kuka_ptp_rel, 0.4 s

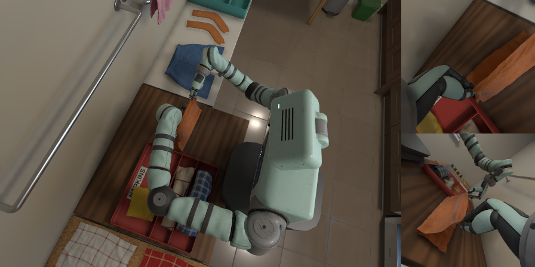R joints 24 36 16 106 132 -117 -18, 450 -260 107, 14 36 -92, 14 91 38, 0, tips 13 34 105, 17 40 105, 5 37 105. L joints 94 25 -71 85 116 -110 114, 463 -52 107, -53 0 -85, -85 0 53, 0, tips 11 -37 104, 19 -39 104, 2 -39 106. Torso joints 201. Base. Camera 315 278 1024, 4 -38 -92, -95 -31 8

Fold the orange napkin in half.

R: PTP_REL {A1 -2.90, A2 1.08, A3 1.34, A4 4.82, A5 0.99, A6 1.29, A7 1.40}
L: PTP_REL {A1 1.66, A2 2.53, A3 -1.73, A4 10.37, A5 -3.49, A6 1.13, A7 8.09}
L: GRIP(0.4)
